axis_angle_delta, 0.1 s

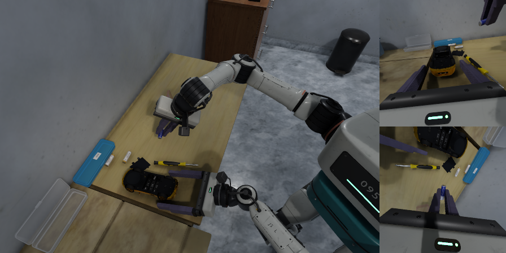R 523 -459 136, 27 -39 -88, 80 -42 43, 13. L 571 -306 28, 75 -61 -26, -63 -78 0, 110. Camera 668 66 778, -28 -59 -75, -91 42 1

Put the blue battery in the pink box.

right position: -3.4 -4.0 -0.1; rotation: 0.93 0.05 0.36 3.9; gripper: 0.0
left position: -1.6 1.3 0.7; rotation: -0.67 0.54 -0.51 0.1
